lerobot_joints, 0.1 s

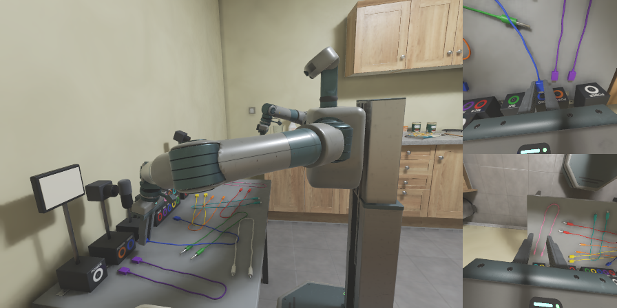R joints 141 91 -121 139 -88 93 -132, 403 -439 1025, 28 0 -96, 0 100 0, 36. L joints 93 51 -106 95 -102 66 -128, 695 351 858, 27 1 -96, -6 100 0, 19. Torso joints 668. Base. Camera 174 955 1301, 28 -94 -20, -96 -27 -6
{"right_j1.pos": 141.2, "right_j2.pos": 91.0, "right_j3.pos": -121.3, "right_j4.pos": 139.1, "right_j5.pos": -87.6, "right_j6.pos": 92.9, "right_j7.pos": -131.7, "right_grip.pos": 28, "left_j1.pos": 93.0, "left_j2.pos": 50.7, "left_j3.pos": -106.1, "left_j4.pos": 95.1, "left_j5.pos": -101.8, "left_j6.pos": 65.7, "left_j7.pos": -128.4, "left_grip.pos": 15, "t1.pos": 667.6, "forward.pos": 0.0, "left.pos": 0.0, "turn_left.pos": 0.0}

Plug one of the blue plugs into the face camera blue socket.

{"right_j1.pos": 141.1, "right_j2.pos": 91.1, "right_j3.pos": -121.4, "right_j4.pos": 139.2, "right_j5.pos": -87.7, "right_j6.pos": 92.9, "right_j7.pos": -131.7, "right_grip.pos": 28, "left_j1.pos": 91.2, "left_j2.pos": 49.2, "left_j3.pos": -106.2, "left_j4.pos": 91.2, "left_j5.pos": -102.3, "left_j6.pos": 64.1, "left_j7.pos": -130.0, "left_grip.pos": 0, "t1.pos": 668.4, "forward.pos": 0.0, "left.pos": 0.0, "turn_left.pos": 0.0}
